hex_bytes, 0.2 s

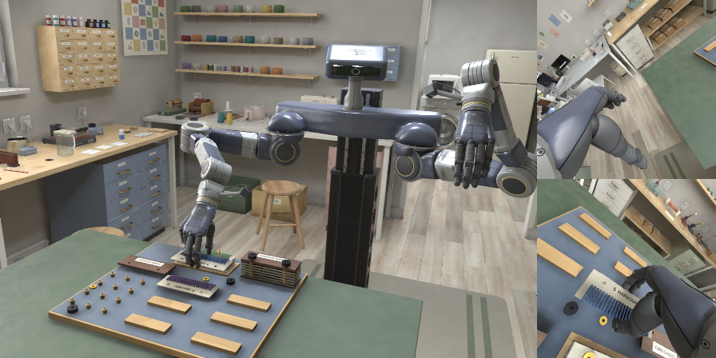R -163 561 1122, 0 100 -1, -37 -1 -93, 54, tips 15 12 125, 24 82 126, 6 82 125, -10 42 58, -22 41 52. L 430 271 977, 0 100 0, 36 0 93, 96, tips 15 12 123, 21 -106 124, 4 -106 125, -13 -107 122, -28 -104 102. Base. Camera 1482, 1 29 96, 100 -3 0

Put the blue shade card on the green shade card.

6EE6757B9800800800971800800800800800800800800800800800800800800800800800800800800800000800800800800800800800800800800800800800800800800800800
